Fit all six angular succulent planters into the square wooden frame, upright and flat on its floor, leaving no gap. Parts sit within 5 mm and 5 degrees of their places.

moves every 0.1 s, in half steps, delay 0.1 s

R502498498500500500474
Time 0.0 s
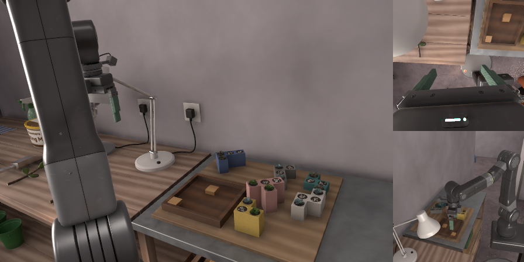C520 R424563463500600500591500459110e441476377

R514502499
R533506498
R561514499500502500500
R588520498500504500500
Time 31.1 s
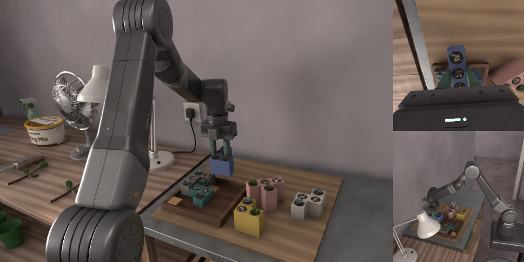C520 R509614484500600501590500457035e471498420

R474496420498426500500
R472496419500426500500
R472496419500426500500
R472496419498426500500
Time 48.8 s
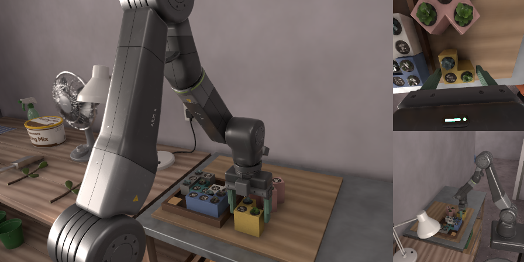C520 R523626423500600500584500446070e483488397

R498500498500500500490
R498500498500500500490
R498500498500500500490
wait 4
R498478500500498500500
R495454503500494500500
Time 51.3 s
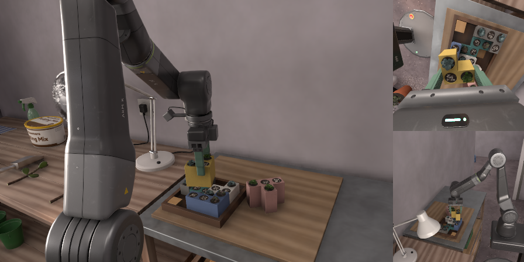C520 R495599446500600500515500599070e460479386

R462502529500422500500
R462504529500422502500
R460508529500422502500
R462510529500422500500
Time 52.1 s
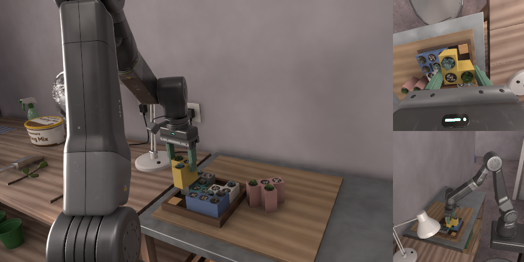C520 R479605459500600500418500558070e455482396

R496514501500490500500
R498502498500496500500
hold
hold
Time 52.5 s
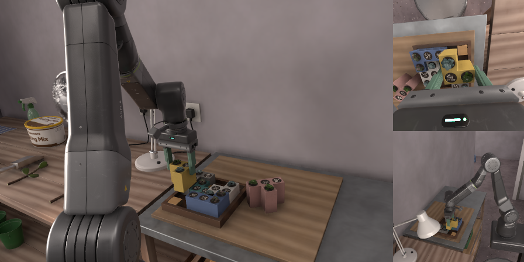C520 R478608459500600500415500553070e455483398

hold
hold
R503496496
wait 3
R500512498
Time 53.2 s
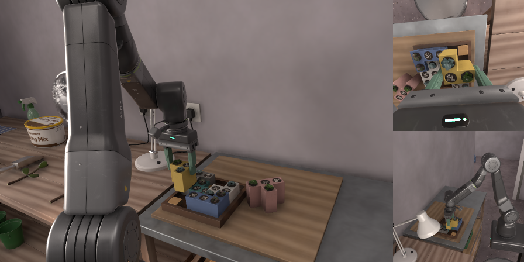C520 R478607459500600500415500553070e455483398

R500528498
R500538498
R498538498
R498540498
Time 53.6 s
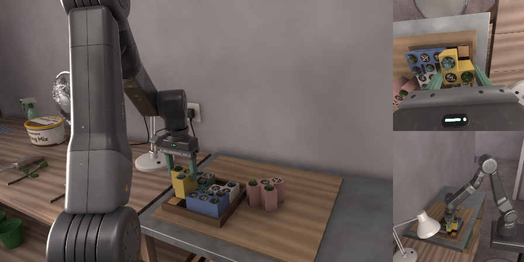C520 R478615459500600500415500553070e456486404

R500538498
R500532498
R500522498
R498510498
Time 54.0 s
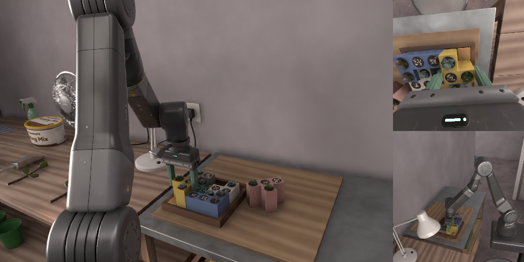C520 R478622459500600500415500553070e456489409

hold
R500496498
hold
R500498498500500502510
R500498498500500502505
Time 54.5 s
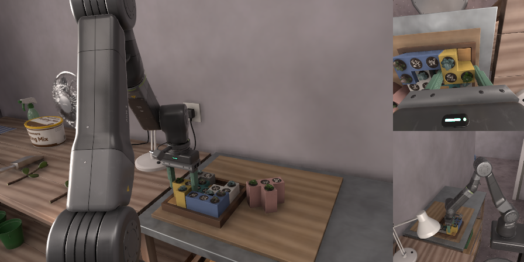C520 R478624459499600500416500553071e457489410

R500498498
hold
hold
hold
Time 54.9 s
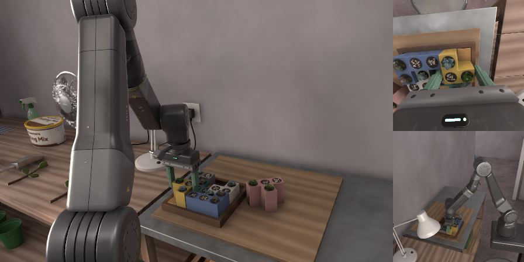C520 R478623459499600500416500553075e457489410

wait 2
R500482498
R500462498
R503448496
R509446494500504500509
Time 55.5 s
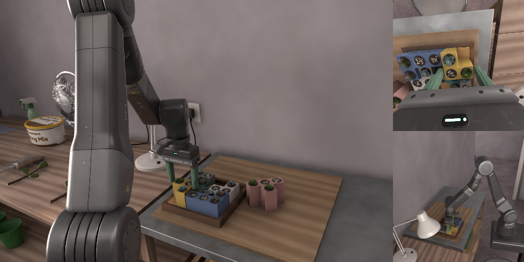C520 R478618459499600500415499553075e457488407

R536452491500516500500
R566462486500528498500
R587476482500536498500
R594486479500540500500
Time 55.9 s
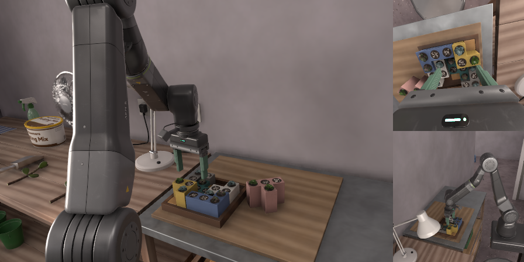C520 R491609456500600500427500568084e461484399

R597492480500542500500
R597496480500542500500
R599498480500542498500
R598500478500540498500
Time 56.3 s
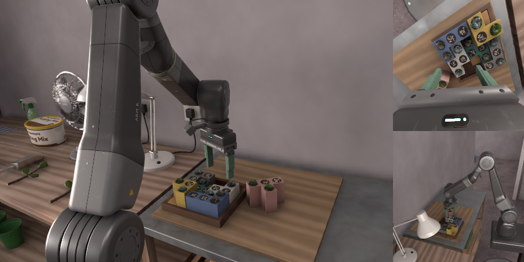C520 R512608452499600500451499587084e471486399

R598502478500540498500
R594504479498540500500
R583508481498536500500
R568510484500530498500
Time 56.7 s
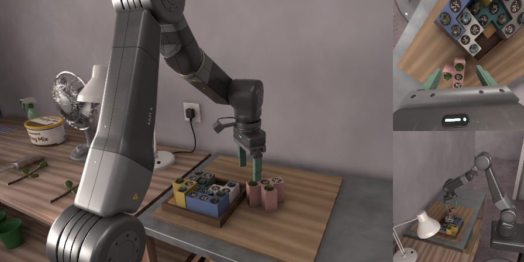C520 R530609449499600500476500597084e479488400

R545512490500520498500
R526512493500512498500
R511508496
hold
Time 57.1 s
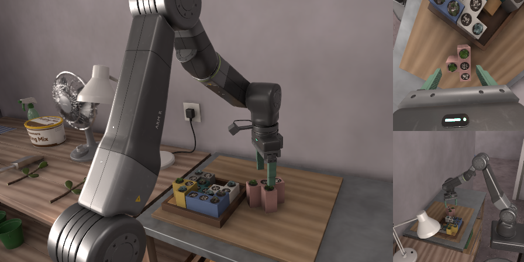C520 R540612447500600500489500599084e486492402

hold
hold
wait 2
R496498501
hold
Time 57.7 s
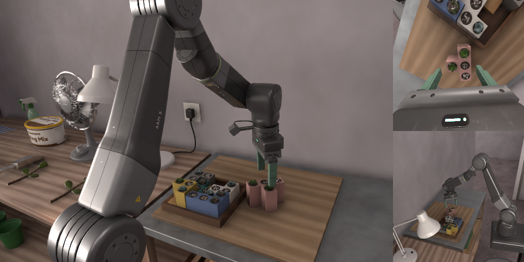C520 R539612447500600500489500599084e486492402

hold
hold
R498514498
R498532498
R498544498
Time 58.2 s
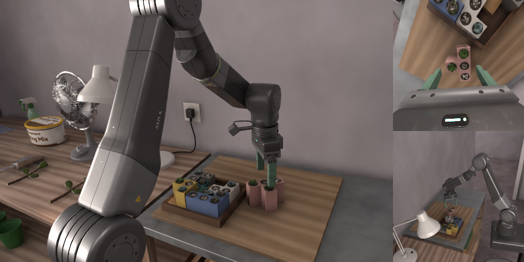C520 R539614447500600500489500599084e487493404

R498544498
R498536498
R498524500
R498512500
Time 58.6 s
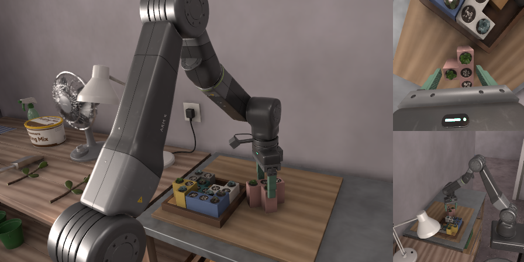C520 R539622447500600500489500599084e489496407

hold
hold
R498498498500500500460
R498498498500500500460
R500498498500500500460
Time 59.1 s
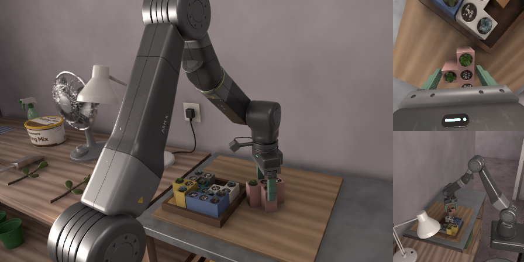C520 R539624447500600500489500599084e490497408

R500498500500500500460
R498498500500500500490
R498498500500500500490
R498498500500500500490
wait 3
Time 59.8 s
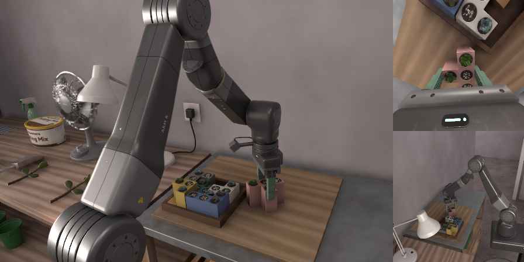C520 R539624447500600500489500599071e490497408

hold
R498478500
R496454501500502500500
R486424508500508500500
R475404516500516500500
R454410530502530500500
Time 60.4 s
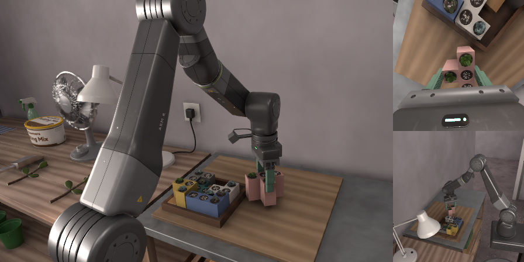C520 R537613448500600499493501600071e484491402

R433432544502544498500
R416462555500552500500
R412484559500556500500
R419498554500552500500
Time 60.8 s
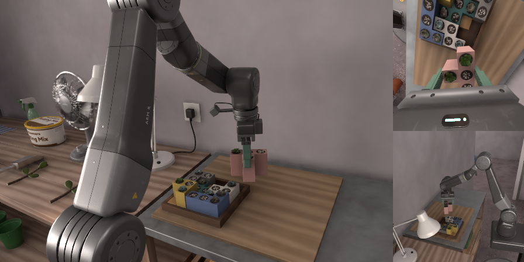C520 R525601457500600500521500598071e476487401

R430506546500544500500
R453512532502532500500
R474514518502518500500
R489508504502508500500
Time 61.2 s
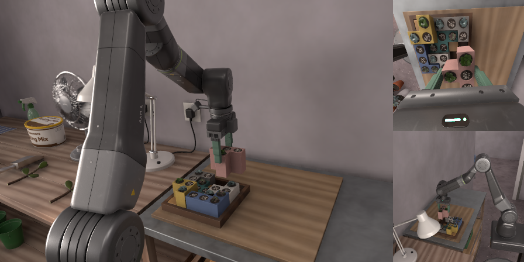C520 R511603467500600500551500586071e470488405

hold
R500496498500500500500
R500496498
hold
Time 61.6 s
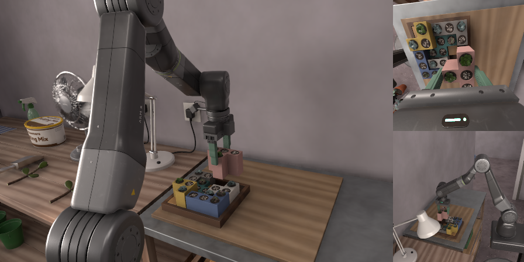C520 R509604468500600500554500584071e470489406

R501504496
R501514496
R500524498
R500528500
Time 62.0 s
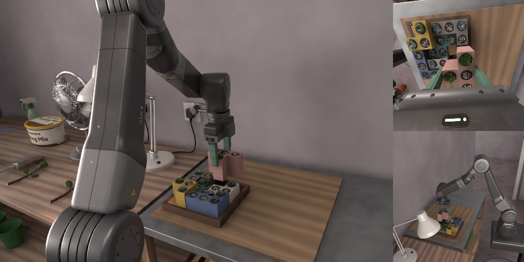C520 R509606467500600500554500584071e470490407

R500532498
R500534498
R498534498
R498534498
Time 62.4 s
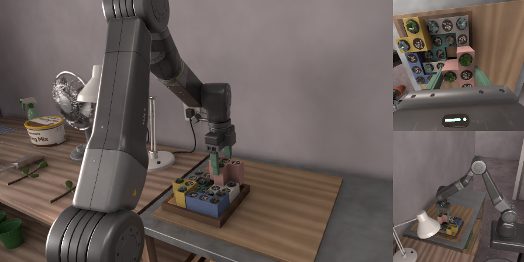C520 R510614468500600500554500584071e472492411

R498526498
R500518498
R500506498
hold
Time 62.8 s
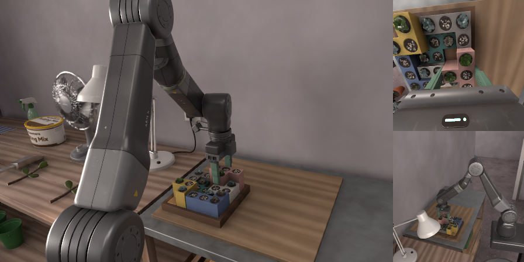C520 R509621468500600500554500584071e473495415

hold
R498500498502500500510
R498500498500500500505
hold
